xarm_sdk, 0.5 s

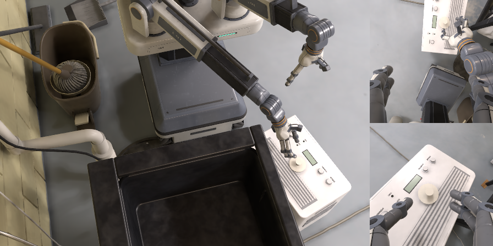R 636 284 549, 46 38 -80, 79 -59 18, 64, tips 0 -41 145, 12 40 147, -12 40 146. L 471 323 840, 0 0 -100, 34 -94 0, 126, tips 0 75 145, 12 -74 147, -12 -74 147. Camera 1269 -297 2259, -44 9 -89, 24 97 -2
right.set_servo_cartesian([636.2, 284.0, 548.7, 167.6, -34.9, 60.1])
right.set_gripper_position(429)
right.move_thumb(0.0, -41.1, 145.5)
right.move_index(11.5, 39.8, 146.7)
right.move_middle(-11.5, 39.5, 146.4)
left.set_servo_cartesian([471.1, 323.3, 840.3, 180.0, -0.1, 19.7])
left.set_gripper_position(850)
left.move_thumb(0.0, 75.1, 145.4)
left.move_index(11.5, -74.1, 146.5)
left.move_middle(-11.5, -74.1, 146.5)

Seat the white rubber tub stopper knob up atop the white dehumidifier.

finish()
